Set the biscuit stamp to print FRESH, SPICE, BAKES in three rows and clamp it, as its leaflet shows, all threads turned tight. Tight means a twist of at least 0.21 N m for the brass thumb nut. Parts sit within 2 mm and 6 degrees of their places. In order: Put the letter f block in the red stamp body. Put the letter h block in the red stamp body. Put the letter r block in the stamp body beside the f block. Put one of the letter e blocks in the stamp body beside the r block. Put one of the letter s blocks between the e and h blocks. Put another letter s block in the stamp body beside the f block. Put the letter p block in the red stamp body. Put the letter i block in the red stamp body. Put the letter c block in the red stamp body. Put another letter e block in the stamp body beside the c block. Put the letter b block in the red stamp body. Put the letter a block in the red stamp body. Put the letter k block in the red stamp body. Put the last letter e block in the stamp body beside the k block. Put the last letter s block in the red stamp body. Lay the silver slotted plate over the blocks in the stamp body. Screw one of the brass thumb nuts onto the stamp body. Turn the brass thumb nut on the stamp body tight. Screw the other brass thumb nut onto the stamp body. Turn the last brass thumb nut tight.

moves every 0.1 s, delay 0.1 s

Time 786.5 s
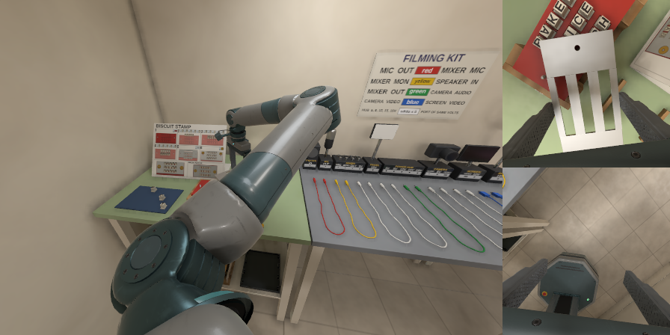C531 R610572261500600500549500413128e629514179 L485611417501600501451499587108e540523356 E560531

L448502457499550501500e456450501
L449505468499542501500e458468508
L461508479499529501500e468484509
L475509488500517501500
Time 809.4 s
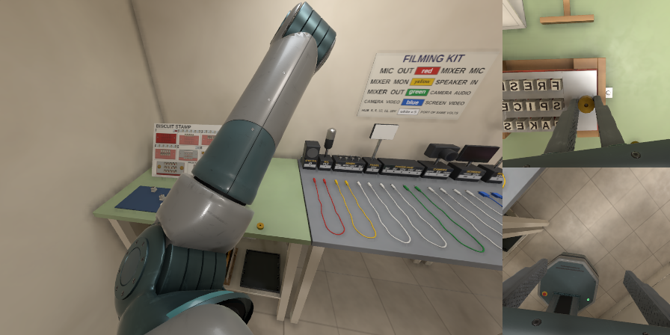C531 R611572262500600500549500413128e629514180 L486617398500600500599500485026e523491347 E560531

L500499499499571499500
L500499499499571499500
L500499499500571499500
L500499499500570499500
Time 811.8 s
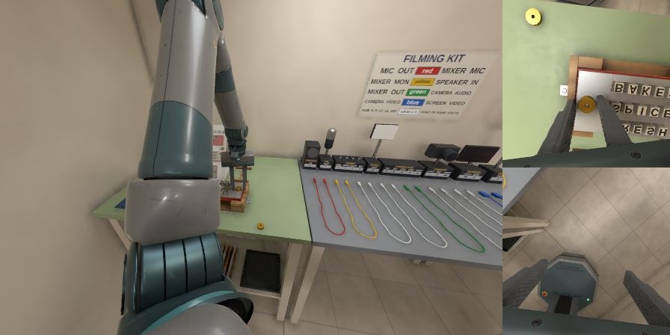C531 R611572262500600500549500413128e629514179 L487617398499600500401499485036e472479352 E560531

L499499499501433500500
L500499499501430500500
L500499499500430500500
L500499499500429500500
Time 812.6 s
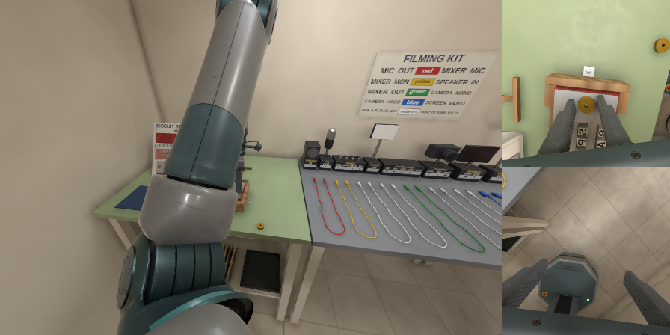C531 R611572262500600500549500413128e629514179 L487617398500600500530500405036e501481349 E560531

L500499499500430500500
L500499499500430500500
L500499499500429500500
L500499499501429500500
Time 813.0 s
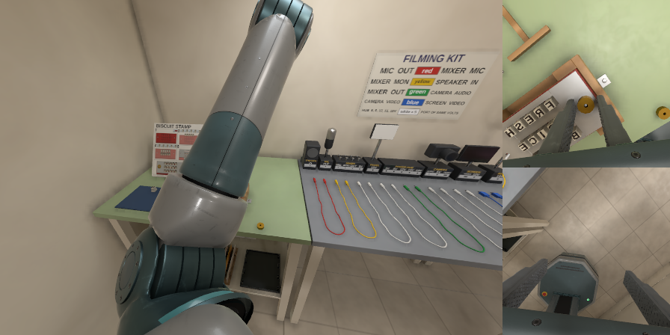C531 R611572262500600500549500413128e629514179 L487617398500600499591500458036e516487348 E560531

L499499499501429500500
L499499499500430500500
L499499499500430500500
L500499499500430500500
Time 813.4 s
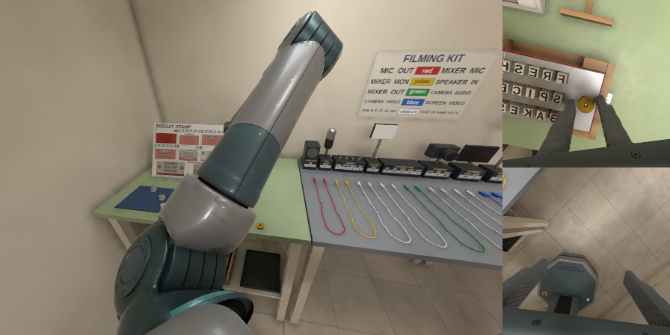C531 R611572262500600500549500413128e629514179 L487617398500600500595500530036e526494347 E560531

L500499499500429500500e531530498
L500499499500429500500
L499499498500429500500
L499499499500429500500e522528500
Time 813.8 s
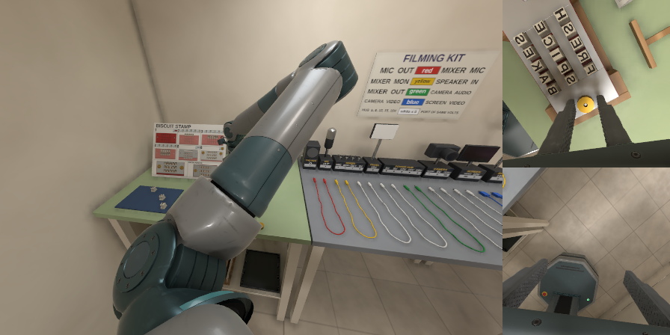C531 R611572262500600500549500413128e629514179 L487616398500600500541500591036e537504347 E560531

L499499499500429500500
L500499499500429500500
L499499499500429500500e516526500
L500499499500429500500
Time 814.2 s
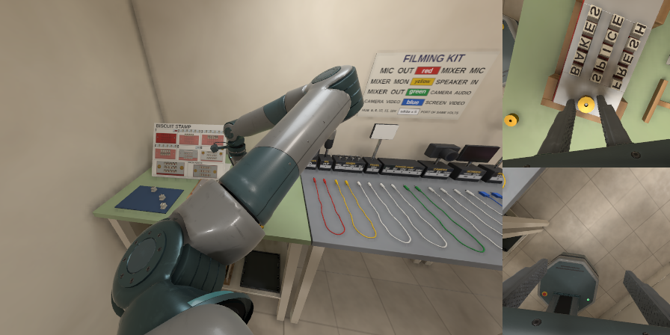C531 R610572262500600500549500413128e629514179 L487617398500600500459500591036e544514347 E560531

L499499498500429500500
L500499499500429500500e511522501
L499499499500429500500
L499499499500431499500
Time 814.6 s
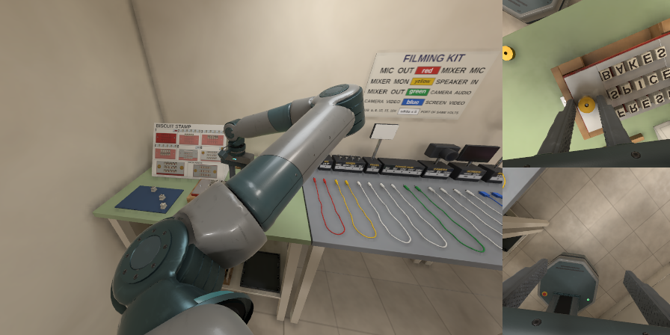C531 R610572262500600500549500413128e629514179 L486617398499600500405499530036e549522347 E560531

L499499499500440499500
L500499499500452500500
L500499499500471500500e503507499
L500499499500486500500
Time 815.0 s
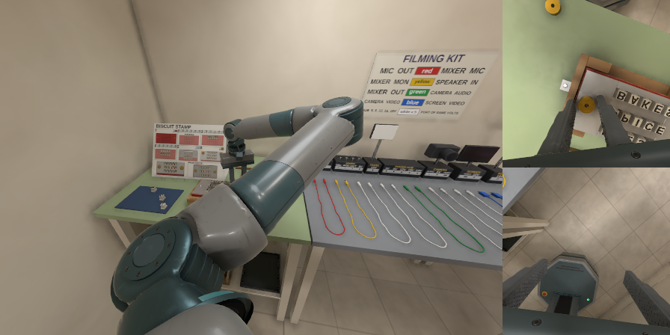C531 R610572262500600500549500413128e629514179 L487617398500600500407500463036e551528347 E560531

hold
hold
L499499499
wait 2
L499499499500503500482
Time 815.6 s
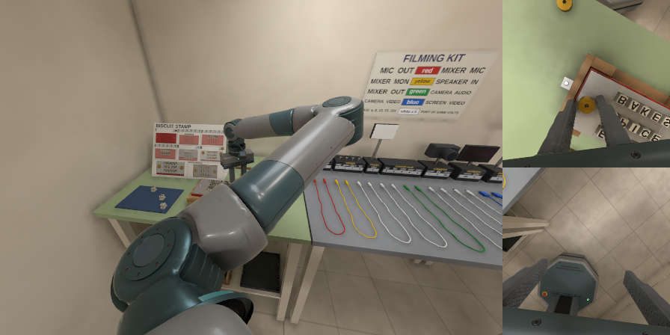C531 R610572262500600500549500413128e629514179 L487617398500600500410500457036e551528347 E560531

L499499499500507500500
L499499499500517500500
L499499499501528500500
L499499499500544500500
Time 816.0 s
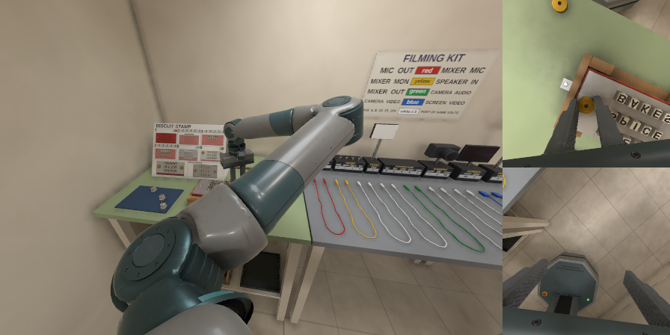C531 R610572262500600500549500413128e629514179 L486617398500600500407500464026e551527347 E560531

L499499499500558500500e495485499
L499499499500567500500
L500499499500570500500
L500499499500571500500e490479498
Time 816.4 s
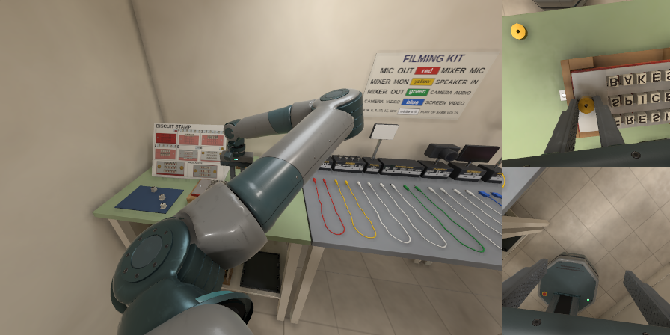C531 R610572262500600500549500413128e629514179 L486617398500600500403500523026e549523347 E560531

L500499499500571500500
L500499499500571500500
L500499499500571500500e486478500
L500499499500571499500
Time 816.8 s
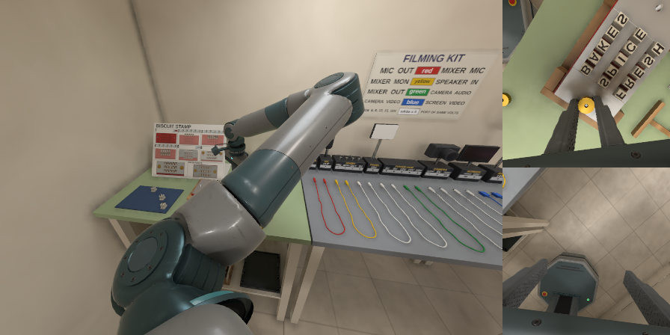C531 R611572262500600500549500413128e629514179 L486617398499600500462500592026e544514347 E560531

L500499499500571499500
L500499499500571500500e481475500
L500499499500571500500
L500499498500571500500
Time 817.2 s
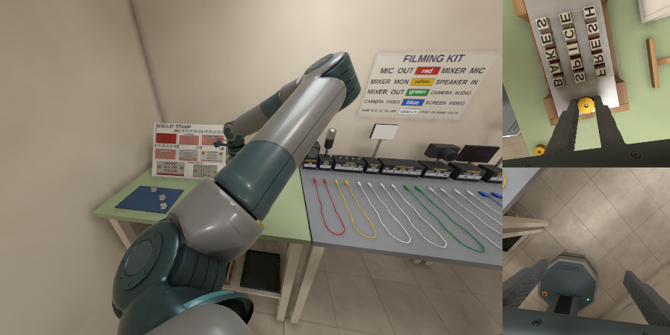C531 R611572262500600500549500413128e629514179 L486617398500600500534500594026e539507347 E560531

L500499498499572500500e473473501
L500499498499572500500
L499499498499571500500
L499499499500571499500
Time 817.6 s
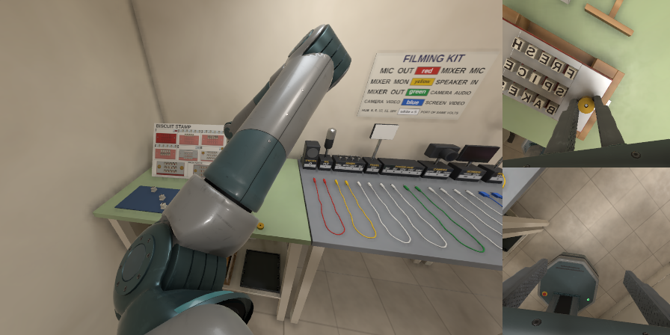C531 R611572262500600500549500413128e629514179 L486617398499600500593500537027e530497347 E560531

L499499499500571499500
L499499499500571499500
L499499499500571499500
L500499499499571499500
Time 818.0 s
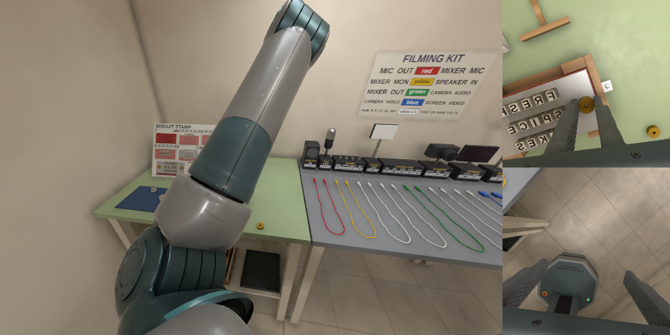C531 R611572262500600500549500413128e629514179 L486617398499600500589501455026e518488348 E560531

L500499499499571499500
L500499499499571499500
L499499499500570499500
L499499500499570499500
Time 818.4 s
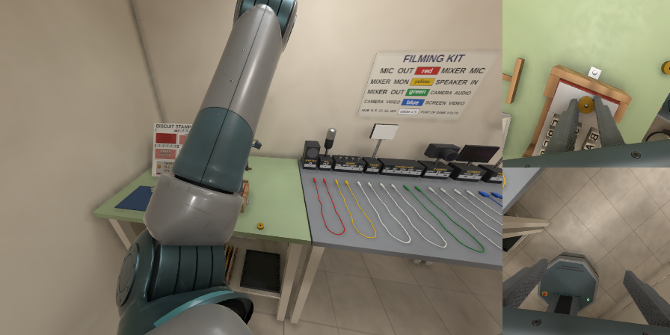C531 R611572262500600500549500413128e629514179 L486617398499600500515500401026e499481349 E560531

L499499500499571499500
L499499500499571499500
L500499499500571499500
L499499499500570499500
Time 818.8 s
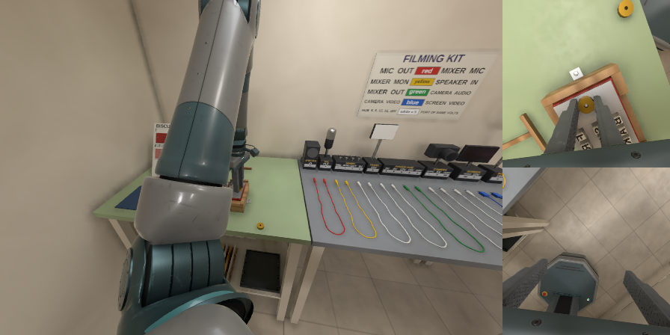C531 R611572262500600500549500413128e629514179 L486617398499600500437499423026e485478351 E560531

L500499499500569500500
L500499499500560500500
L500499499500547499500e477503504
L500499499500529499500
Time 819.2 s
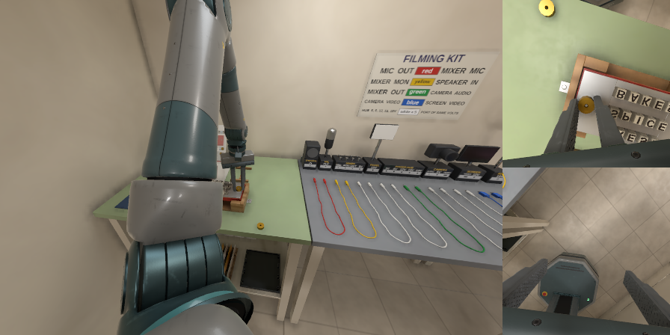C531 R611572262500600500549500413128e629514179 L487617398499600500401499490026e473479352 E560531

hold
hold
hold
hold
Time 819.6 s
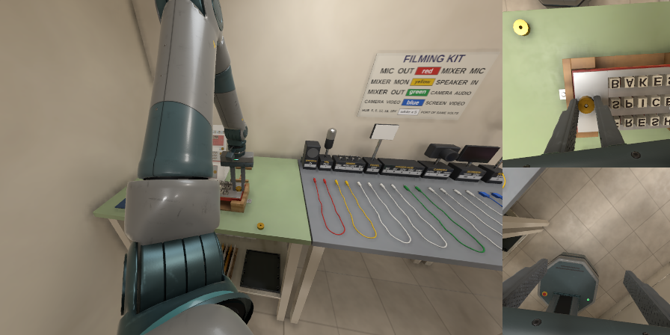C531 R611572262500600500549500413128e629514179 L487617398500600500400500508026e472479352 E560531

L500499499500497500510
L500499499500493500500
L500499499500483500500
L499498499500472500500
L499498499501456500500
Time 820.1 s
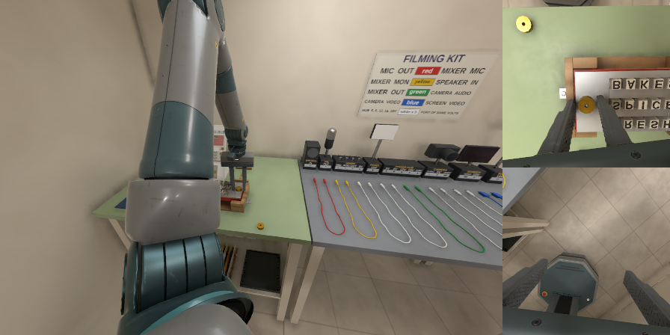C531 R611572262500600500549500413128e629514179 L487617398499600500400499500036e473479352 E560531

L500498499501443500500
L500499498500434500500
L500499499500431500500
L500499499500431499500
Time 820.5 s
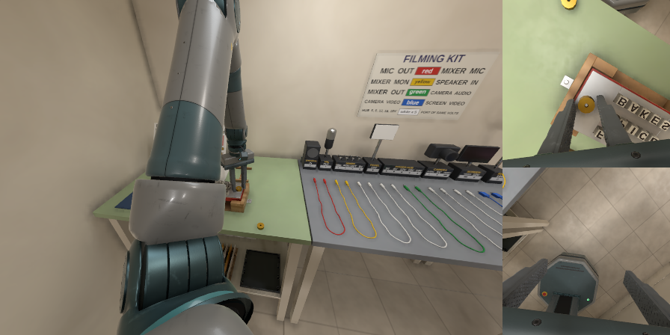C531 R611572262500600500549500413128e629514179 L487617398499600500424499435036e485479351 E560531

L499499499501431500500e541506497
L500498499501431500500
L499499499500431500500
L500499499500431500500
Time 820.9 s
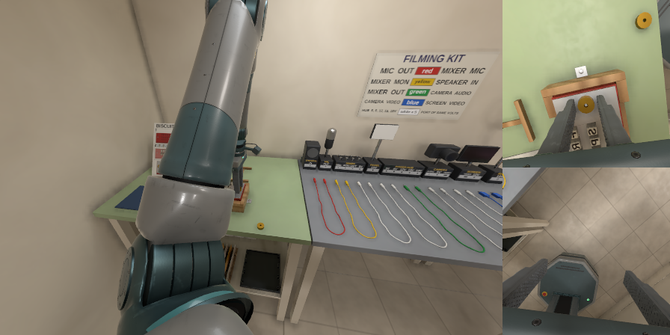C531 R611572262500600500549500413128e629514179 L487617398500600500486500401036e495480350 E560531

L500499499500431500500
L500499499501431500500
L500499499501431500500
L500499498501430500500
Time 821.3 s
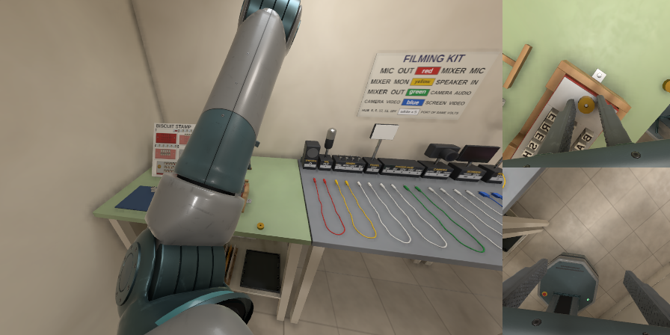C531 R611572262500600500549500413128e629514179 L487617398500600500571500429036e513486348 E560531

L499498499500430500500
L499498499500430500500
L499499499500431500500
L500499499500431500500
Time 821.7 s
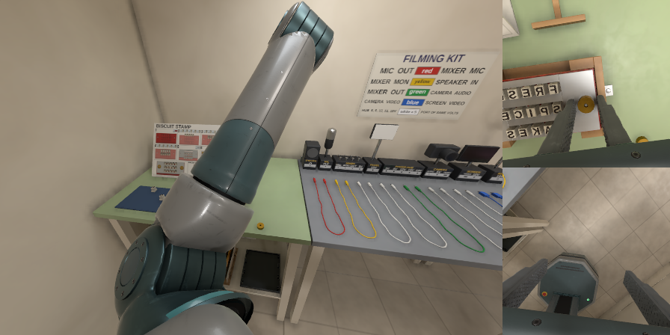C531 R611572262500600500549500413128e629514179 L486617398500600500600500495036e523492348 E560531

L500499498500431500500
L500499499500431500500
L499499499500431500500e527530499
L499499499500430500500
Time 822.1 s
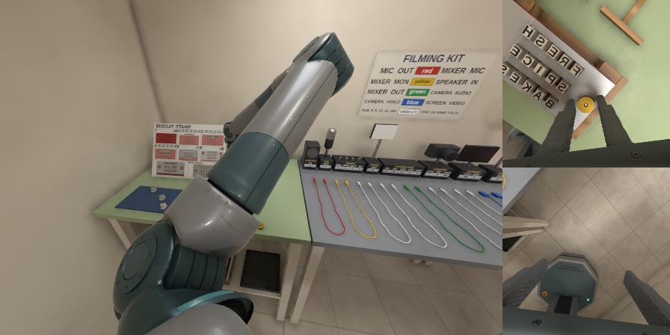C531 R611572262500600500549500413128e629514179 L486617398500600500564500576036e538505347 E560531

L499499499500430500500e521527500
L499499499500430500500
L500499499500431500500e517525500
L499500499500430500500
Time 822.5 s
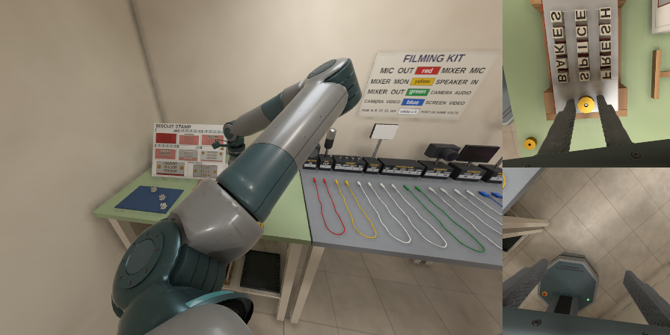C531 R610572262500600500549500413128e629514179 L486617398500600500497500600036e543512347 E560531

L500499499500430500500e513523500
L499499498500430500500
L500499499500432500500
L499499499500441500500
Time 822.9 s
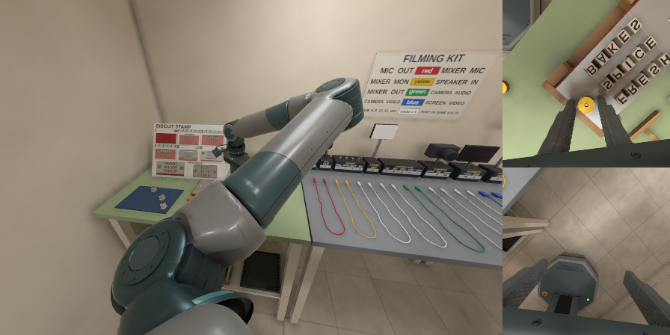C531 R610572262500600500549500413128e629514179 L486617398500600500425500566036e547520347 E560531

L500499499500453500500e506514500
L499499499500471500500
hold
hold
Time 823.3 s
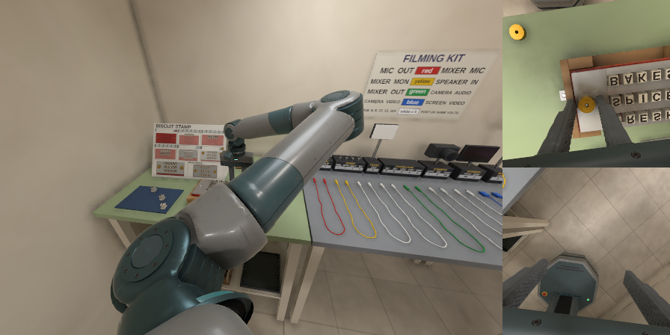C531 R610572262500600500549500413128e629514179 L486617398499600500400499509036e550525347 E560531

hold
L500499499
L500499499500500500464
L500499499500503500500
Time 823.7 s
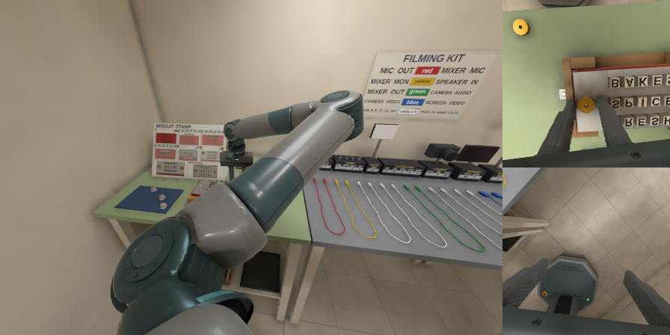C531 R610572262500600500549500413128e629514179 L486617398499600500400499508035e550525347 E560531

L500499499500507499500
L500499499500517499500
L500499499500528500500
L500499499500544500500
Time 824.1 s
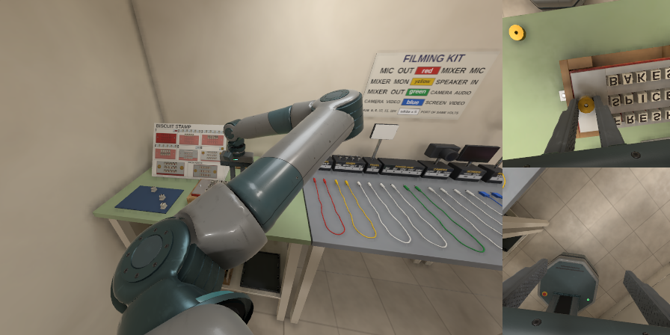C531 R610572262500600500549500413128e629514179 L486617398500600500402500519026e549524347 E560531

L500499499500558500500e493484499
L500499499500567500500
L499499499500571500500
L499499499500572500500e487477499
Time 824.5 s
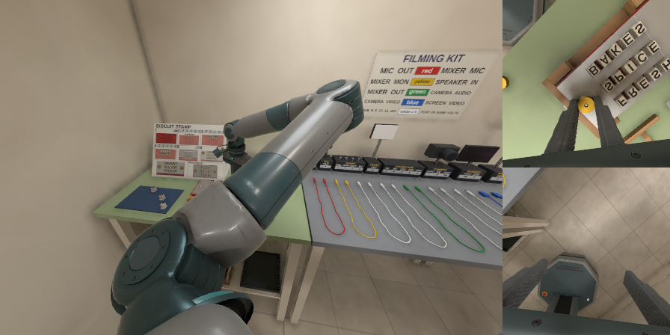C531 R610572262500600500549500413128e629514180 L486617398500600500444500583026e546518347 E560531

L499499499500572500500
L500499499500571500500
L500499499500571500500e482475500
L500499499500572500500
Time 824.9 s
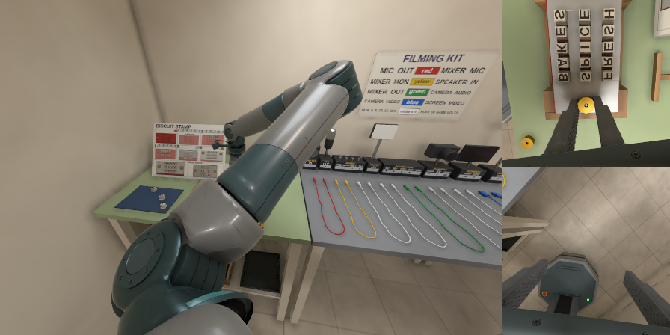C531 R611572262500600500549500413128e629514180 L486617398500600500514500599026e542511347 E560531

L500499499499572500500
L499499499499572500500e475474501
L499499499499571500500
L499499499500572499500
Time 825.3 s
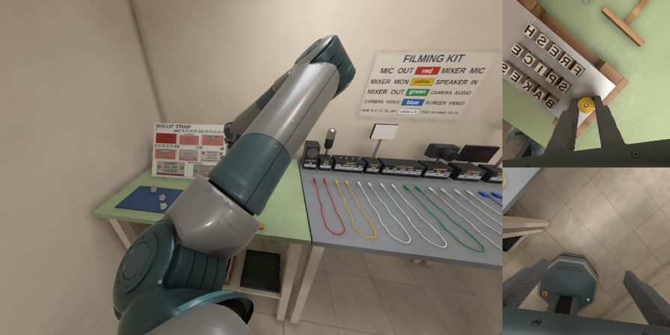C531 R611572262500600500549500413128e629514179 L486617398500600500584500554026e535502347 E560531

L499499499500572499500
L500499499500572499500
L500499499499571499500
L500499499499571499500e458476504
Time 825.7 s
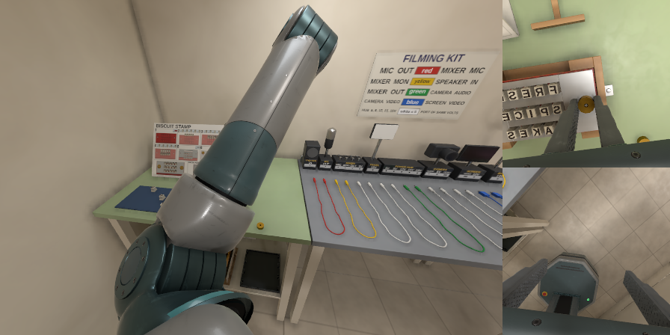C531 R611572262500600500549500413128e629514179 L486617398500600500596500473026e524492347 E560531

L500499499500571499500
L500499499500572499500
L500499499500572499500
L500499499500571499500
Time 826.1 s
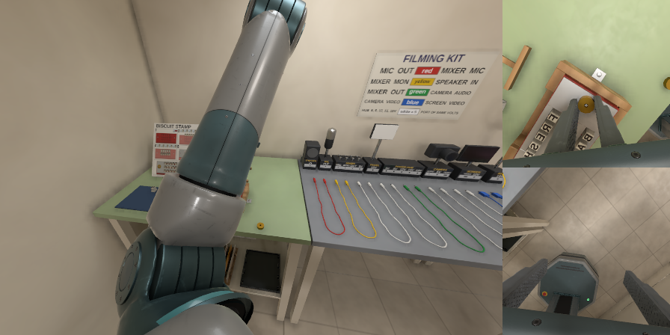C531 R611572262500600500549500413128e629514179 L486617398499600500543500410026e509484348 E560531

L500499499499569499500
L500499499499561499500
L500499499499551499500
L500499499499540499500
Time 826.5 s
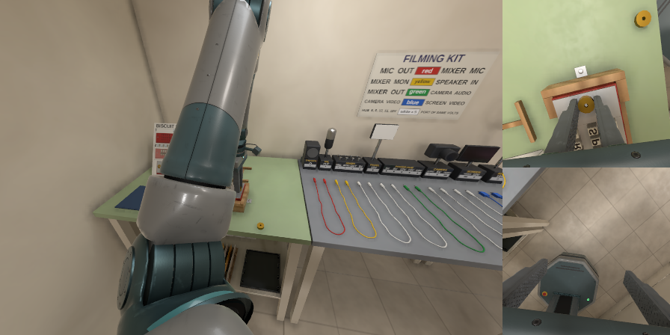C531 R611572262500600500549500413128e629514179 L487617398499600500460500408026e492479350 E560531

L500499499500531500500
L500499499500523500500
L500499499500517500500
hold
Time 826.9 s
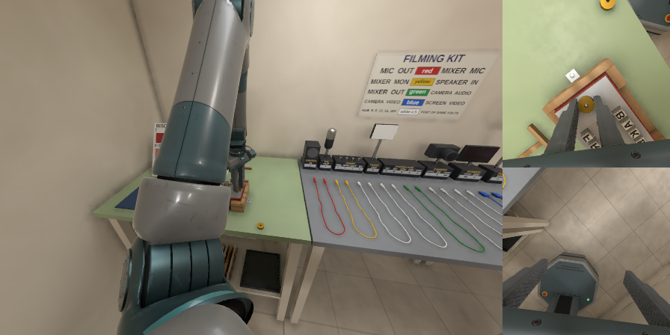C531 R611572262500600500549500413128e629514179 L487617398500600500436500423026e488479350 E560531

hold
hold
L500499499500502500514
hold
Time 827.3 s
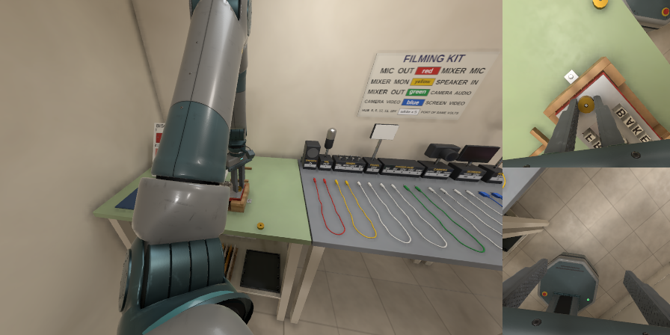C531 R611572262500600500549500413128e629514179 L487617398500600500432500427028e486479351 E560531

hold
hold
L499498498
hold
L499496499
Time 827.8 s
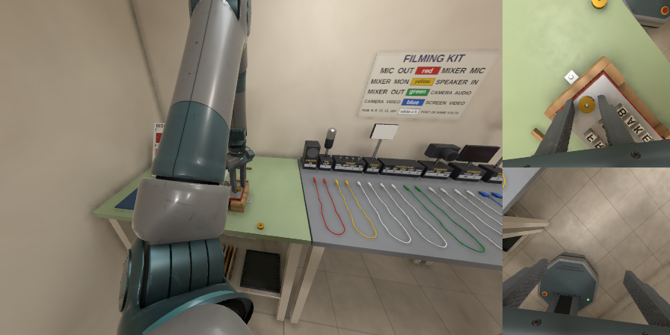C531 R611572262500600500549500413128e629514179 L487617398500600500430500428040e486479351 E560531

L500491499
L500486499500499500500
L501482497500495500500e508492489
L502482494500489500500e513492487
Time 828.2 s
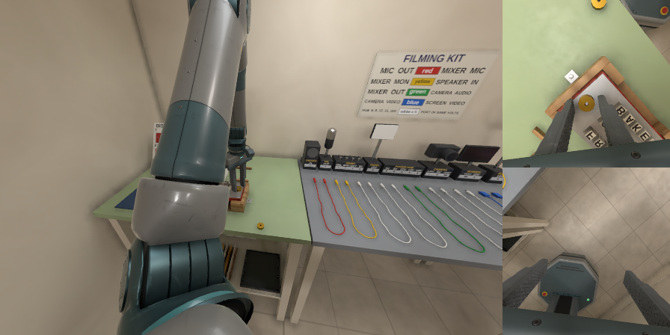C531 R611572262500600500549500413128e629514179 L487615398500600500431500428040e486477349 E560531

L506487488500475500500e524493486
L510493481500461500500e534496486
L514498475500446500500e544498484
L516499472500438500500e551501481
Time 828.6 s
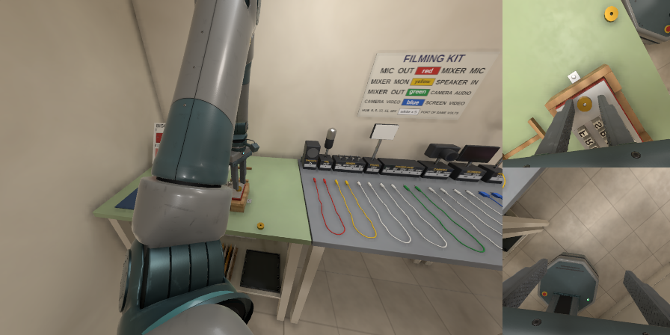C531 R611572262500600500549500413128e629514179 L489611394500600500457499410040e496474343 E560531

L517499470500433500500
L517499469500431500500
L517499469500430500500
L517499468500430500500
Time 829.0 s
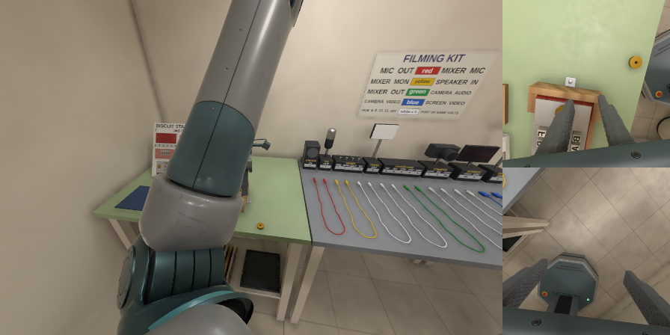C531 R611572262500600500549500413128e629514180 L494611385500600500524500403040e509475337 E560531

L517499469500430500500
L517499469500431500500
L517501470500431500500
L517505469500431500500
